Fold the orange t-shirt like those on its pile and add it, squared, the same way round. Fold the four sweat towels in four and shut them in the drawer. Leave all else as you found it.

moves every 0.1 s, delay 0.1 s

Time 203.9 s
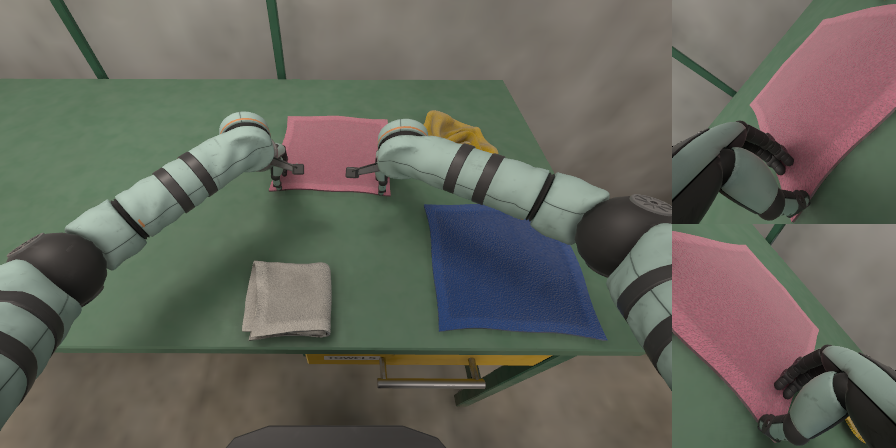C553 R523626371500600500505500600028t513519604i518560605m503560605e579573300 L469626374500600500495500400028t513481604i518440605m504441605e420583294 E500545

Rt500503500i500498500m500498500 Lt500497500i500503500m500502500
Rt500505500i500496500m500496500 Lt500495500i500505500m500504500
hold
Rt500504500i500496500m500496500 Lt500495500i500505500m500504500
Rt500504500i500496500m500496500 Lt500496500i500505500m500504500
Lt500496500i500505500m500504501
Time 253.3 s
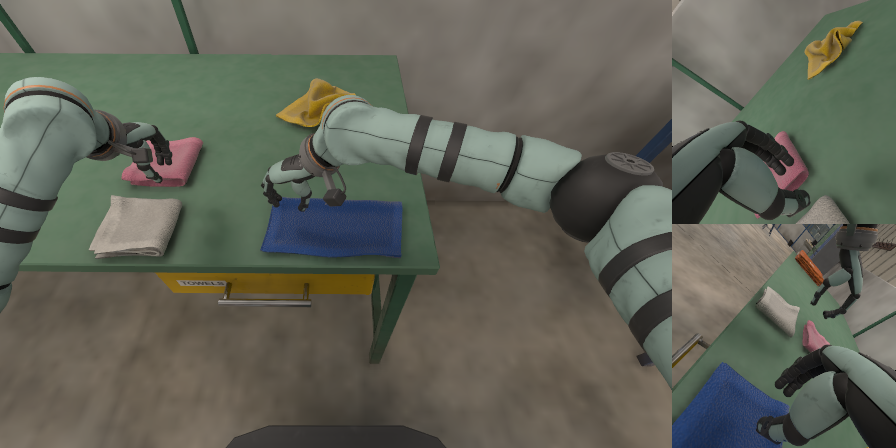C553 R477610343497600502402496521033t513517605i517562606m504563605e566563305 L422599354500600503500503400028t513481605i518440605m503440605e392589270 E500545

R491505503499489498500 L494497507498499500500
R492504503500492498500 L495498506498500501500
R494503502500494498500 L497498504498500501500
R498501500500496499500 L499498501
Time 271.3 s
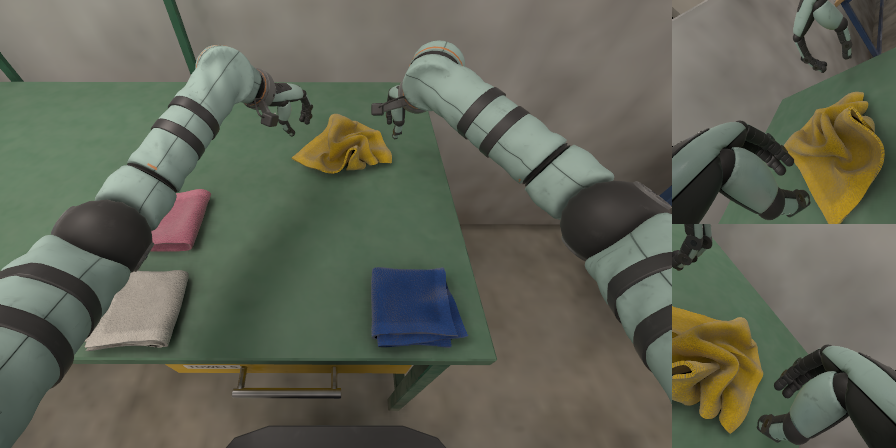C553 R529603390500600509490491599030t513518604i517560606m504561605e574569302 L480603390511598513438517423028t513481605i518440605m503440605e434576300 E500545

R499511503498502500500 L501512501498496501500
R499515503498503500500 L501516502498495502500
R499517504498503500500 L501518502497494503500
R499518504498503500500 L502519502497493503500
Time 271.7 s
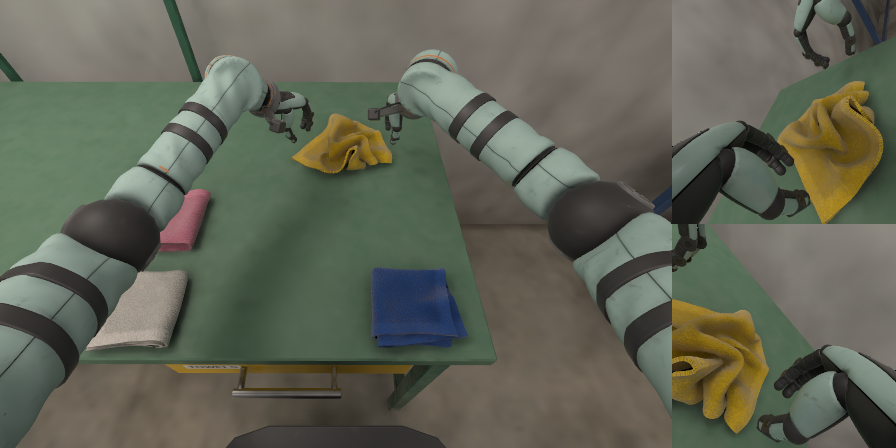C553 R528611392500600505494495600030t513518604i517560606m504561605e569570302 L480611392507599510444512418028t513481605i518440605m503440605e438575300 E500545

R500517504498503500500 L502519502497493502500
R500515503498503500500 L502517502498494502500
R499511502 L501513501498496502500
R499505500499501500500 L500505499499498501500
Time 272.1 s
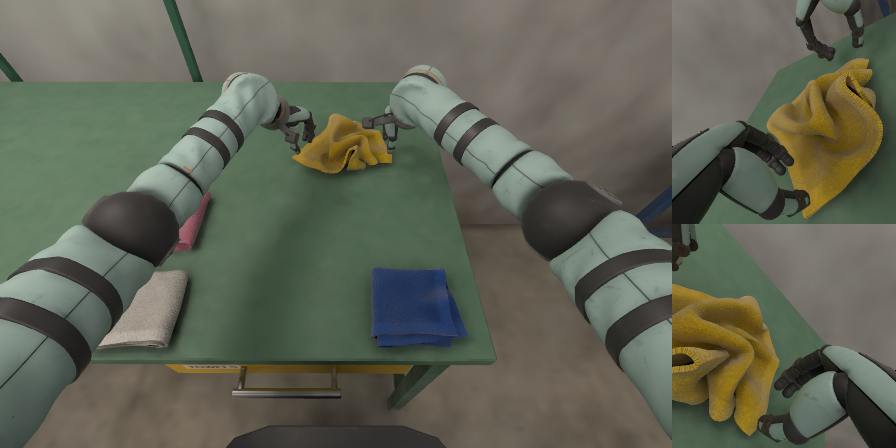C553 R528618394500600502498498600030t513518604i517560606m504561605e563570303 L481619393504600506451507413028t513481605i518440605m503440605e445572301 E500545

R500500498
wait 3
L500498497
hold
R500498497
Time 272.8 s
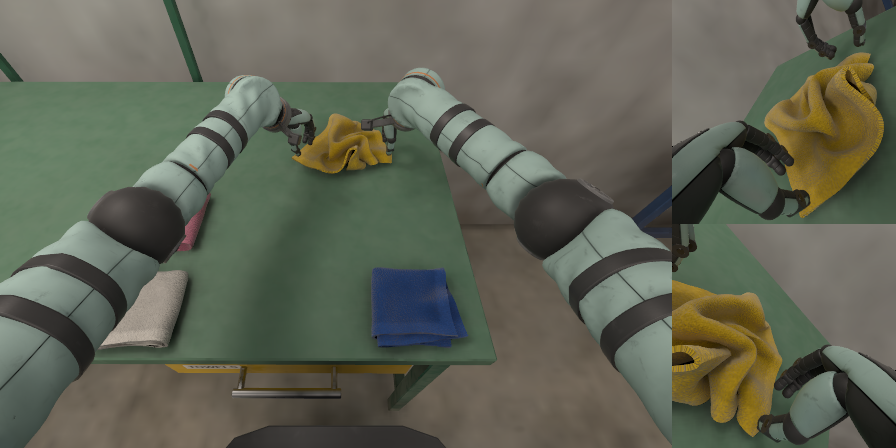C553 R528619394500600501498499600030t513518604i517560606m504561605e562570303 L481620394503600506451507413028t513481605i518440605m503440605e445572301 E500545

hold
hold
R500501497 L500500497
R500504498 L500503497
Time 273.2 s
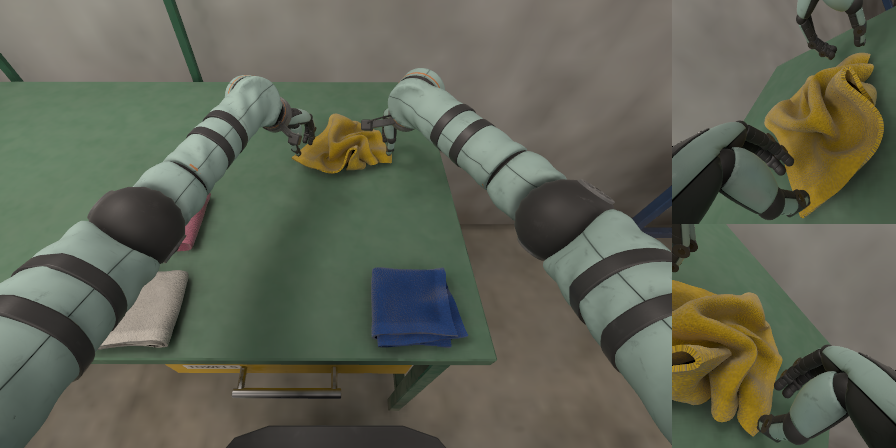C553 R528619394500600501498499600030t513518604i517560606m504561605e562570303 L481620394503600506451507413028t513481605i518440605m503440605e446572301 E500545

R500506498 L500505497
R500507498 L499506497499500501500
R500508498 L499506497
R501508498 L500505497
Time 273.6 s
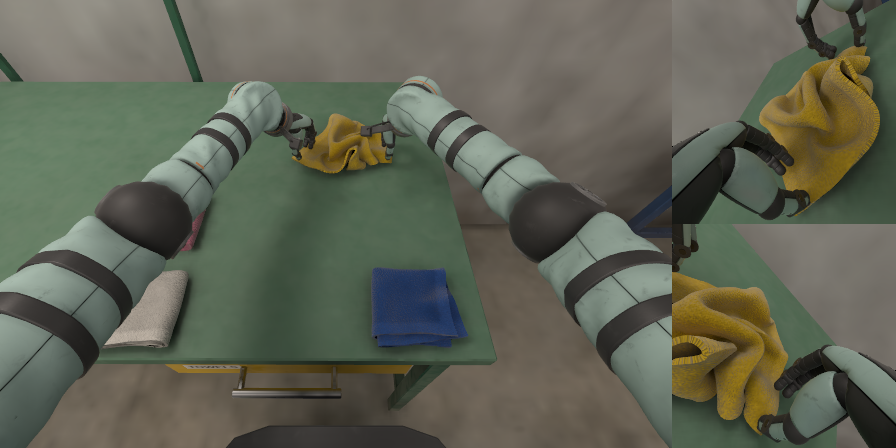C553 R528623394500600501498499600030t513518604i517560606m504561605e560571303 L481624394503600505451506413028t513481605i518440605m503440605e449569302 E500545

R501507497 L500505496
R500505497 L500503495
hold
L499499495
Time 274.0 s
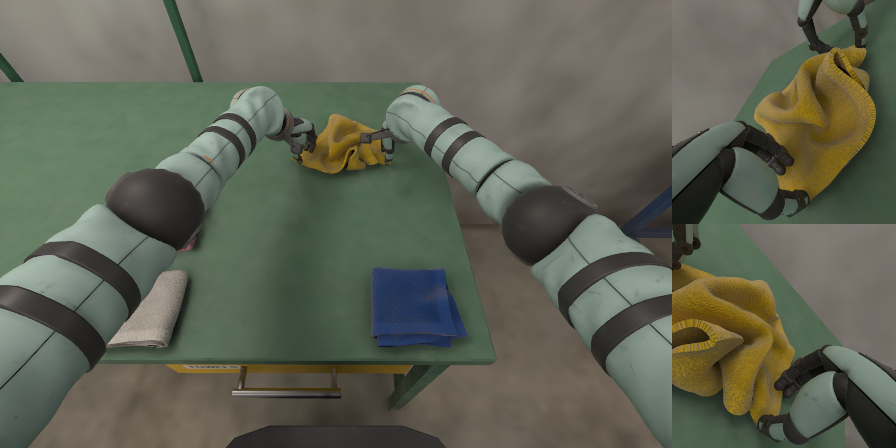C553 R528626395500600502498498600030t513518604i517560606m504561605e558572303 L481626394502600505451506413027t512480604i518440605m503440605e453566303 E500545

Ri501501499
Rm500499500 Lt501501500
Rt500502500i500496500m500497500 Lt501498500i500503500m500503500
Rt500505500i500496500m500495500 Lt500496500i500506500m500505500
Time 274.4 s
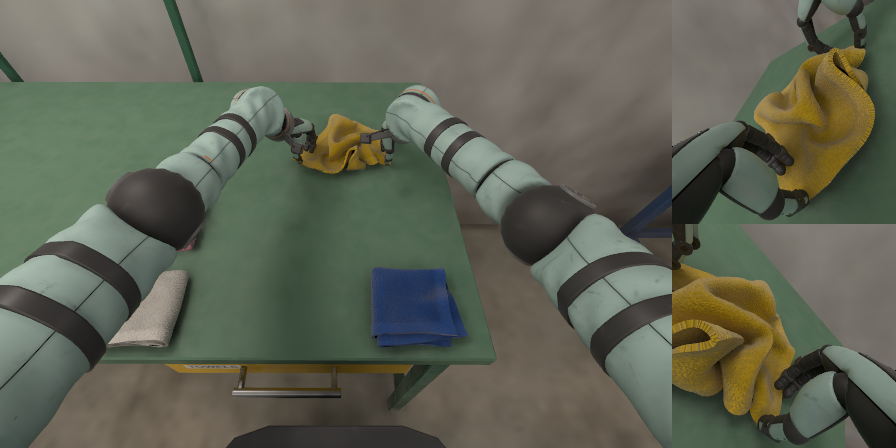C553 R528626395500600502498498600029t513518604i518560605m504560605e558572303 L481626394502600505451506413027t512480604i518440606m503441605e453566303 E500545

Rm500495500 Lm500505500
Rt500504500i500495500m500495500 Lt500496500i500506500m500506500
Rt500504500m500495500 Lt500496500i500506500m500505500
Rt500504500i500496500m500495500 Li500506500m500505500
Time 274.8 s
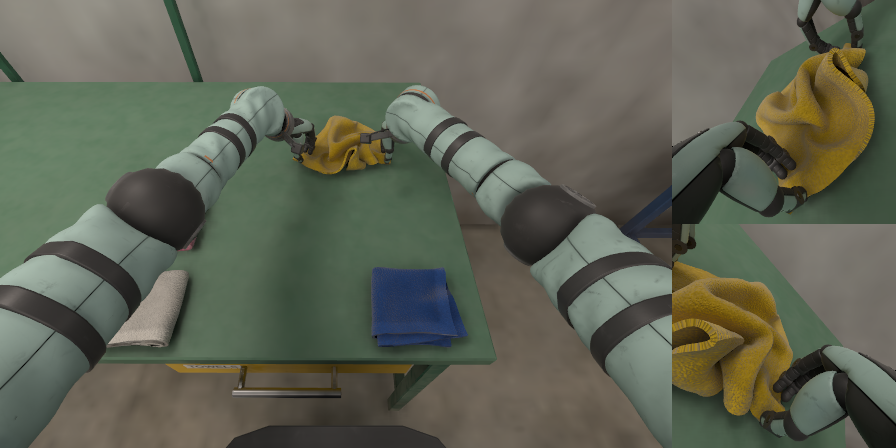C553 R528626395500600502498498600019t513523604i518555605m504554605e558572303 L481626394502600505451506413016t512476604i518447606m504447606e453566303 E500545

Rt500504500i500495500m500495500 Lt500496501i500506500m500506500
Rt500504500i500495500m500495500 Lt500496500i500507500m500506500
Rt500504500i500495500m500495500 Lt500495500i500507500m500506500
Rt500504500i500495500m500494500 Lt500494500i500507499m500506500
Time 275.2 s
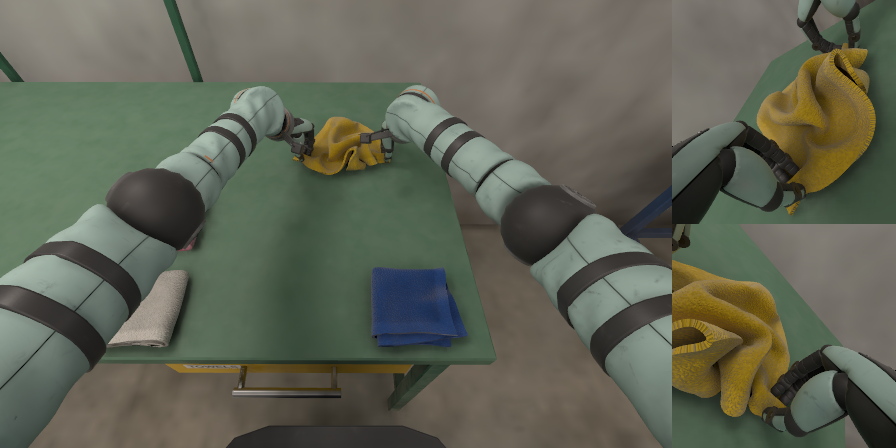C553 R528626395500600502498498600009t513527605i518550605m504549606e558572303 L481626394502600505451506413006t512472605i518454606m504454606e453566303 E500545

Rt500505500i500495500m500494500 Lt500494500i500508498m500506500
Rt500505500i500494500m500494500 Lt500493500m500506500
Rt500506499i500494499m500494499 Lt501492498i499506498m500503499
Rt500507499i500493498m500493499 Lt502479492i498514494m501507496
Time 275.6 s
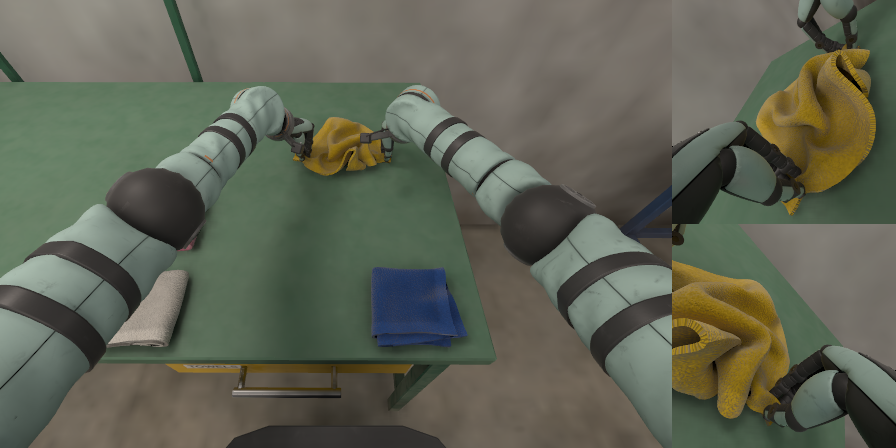C553 R528626395500600502498498600003t512529605i518546606m504544606e558572303 L481626394502600505451506413002t512471606i519457606m503458607e453566303 E500545

Rt500503499i500493498 Lt504468485i496521489m501511493
Rm500498499 Lt505465483i497523488m501513493
hold
Rt501511497i499496498m500496497
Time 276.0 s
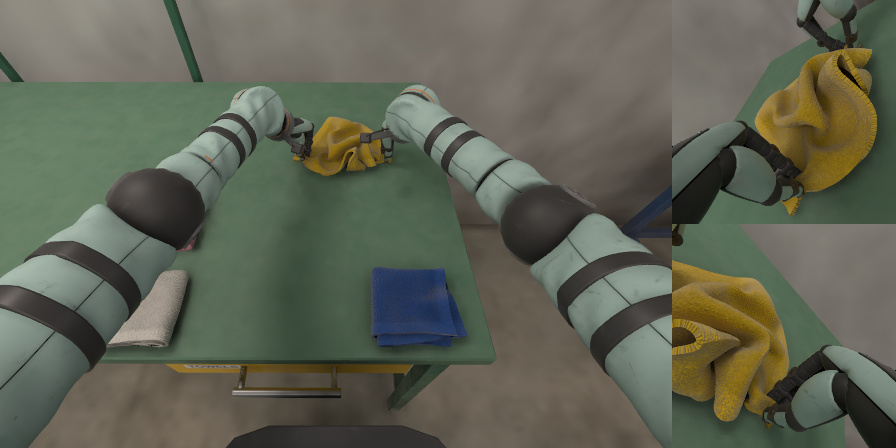C553 R528626395500600502498498600002t512528605i519542606m504542606e558572303 L481626394502600505451506413000t512470606i519457606m503459606e453566303 E500545

Rt502522492i498489495m500492496
Rt504532486i497483491m501488494
Rt505534484i497481490m502488494
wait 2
R500500498i497480490
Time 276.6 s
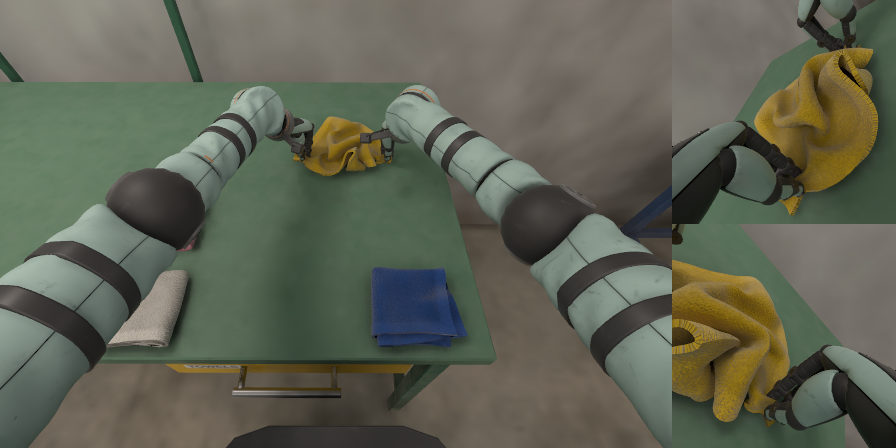C553 R528626395500600501498499600000t512530605i519543605m502540606e558572303 L481626394502600505451506413000t512470606i519457606m503459606e453566303 E500545

hold
hold
R502498497501498500500t505533483m503489493 L497498496500500499500
R503495497502496500500 L494496496501501499500
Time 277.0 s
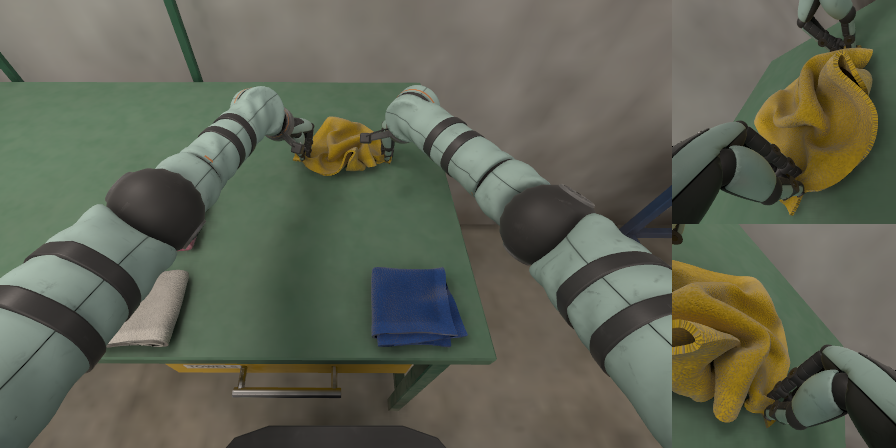C553 R528626395500600502497498600000t512530605i518542606m502540606e559572303 L481625394503600505451506413000t512470606i519457606m503459606e451568303 E500545

R504493496503494500500 L491493494503502498500
R505491495503492500500 L489491492504503498500e470522494
R505492495503491500500 L488492492504504498500
R505493496504490501500 L488494493503504497500
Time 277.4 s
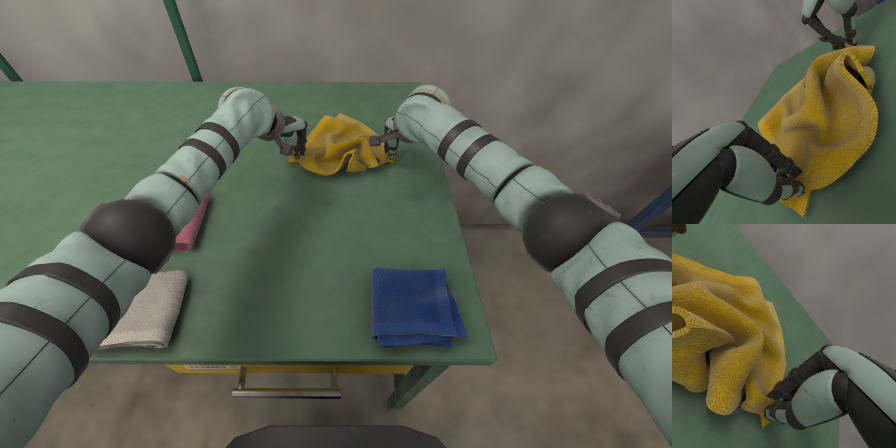C553 R530623394500600506486494599000t512530605i518542606m503540606e567574301 L477623392505599510447511416000t512470606i519457606m503459606e439577299 E500545

R505496496504490502500 L488496494503504497500
R506496496503490501500 L487497495503504498500
R505497496503490501500 L488497495503504498500
R505497496503491501500 L487497495503504498500
